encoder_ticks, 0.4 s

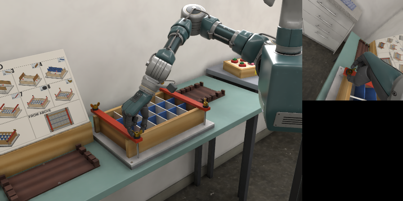R joints 111 29 -116 112 72 -41 50, 506 51 112, 0 -1 -100, 72 69 0, 12, tips 15 28 125, 15 66 126, 6 44 74, -10 40 66, -21 39 60. Torso joints 640. Base. Camera 274 926 660, 18 -88 -43, -98 -19 -3
3307,2383,728,3323,2866,1578,2618,12,15,28,125,15,66,126,6,44,74,-10,40,66,-21,39,60,640,0,0,2048

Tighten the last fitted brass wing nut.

3306,2325,748,3357,2744,1370,3015,11,15,28,125,14,65,126,6,44,74,-10,40,66,-21,39,60,639,0,0,2048
